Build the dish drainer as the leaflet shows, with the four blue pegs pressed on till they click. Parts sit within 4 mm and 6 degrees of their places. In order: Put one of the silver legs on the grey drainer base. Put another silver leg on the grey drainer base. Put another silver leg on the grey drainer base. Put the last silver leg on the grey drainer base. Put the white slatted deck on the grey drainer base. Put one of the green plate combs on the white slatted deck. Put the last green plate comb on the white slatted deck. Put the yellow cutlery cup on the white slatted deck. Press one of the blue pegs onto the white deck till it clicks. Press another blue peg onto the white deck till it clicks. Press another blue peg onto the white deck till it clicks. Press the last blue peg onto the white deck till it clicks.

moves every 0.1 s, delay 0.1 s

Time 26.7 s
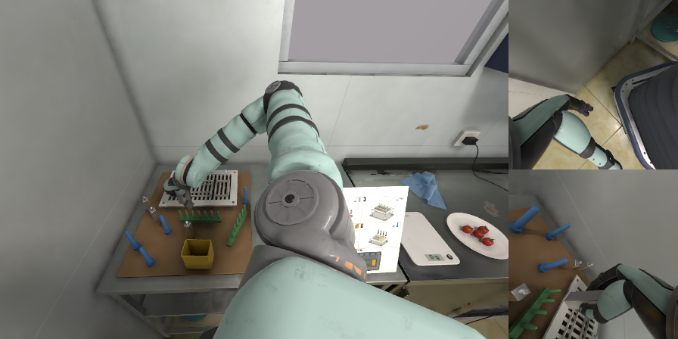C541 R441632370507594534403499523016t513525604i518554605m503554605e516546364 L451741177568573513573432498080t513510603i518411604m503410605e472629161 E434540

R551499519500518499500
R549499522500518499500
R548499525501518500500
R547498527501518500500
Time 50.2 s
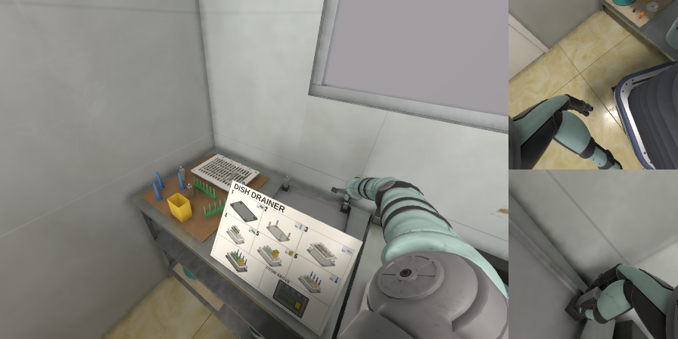C536 R605663413498600502551499586016t513524604i518552605m503553605e580580331 L430742208564573476562432460080t513510603i518411604m503410605e440630183 E466535

hold
Rt501508498i500494498m501498499
Rt500503500i500498500m500499500
Rt500499500i500501500m500501500
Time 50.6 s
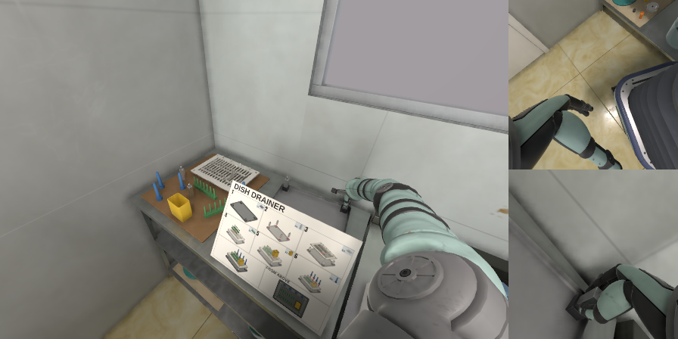C536 R605663413498600502551499586016t513524604i518552605m504553605e579580331 L430742208564573476562432460080t513510603i518411604m503410605e440630183 E466535

Rt500499500i500501500
Rt500498500i500502500m500502500
Rt500498500i500502500m500503500
Rt500495500i500507500m500506500
Rt500491500i500511500m500510500
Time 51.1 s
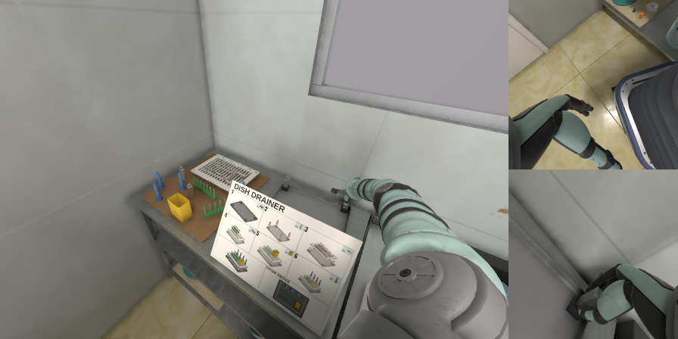C536 R605663413498600502551499586021t513522605i518555606m503555605e579580331 L430742208564573476562432460080t513510603i518411604m503410605e440630183 E466535

hold
hold
hold
hold
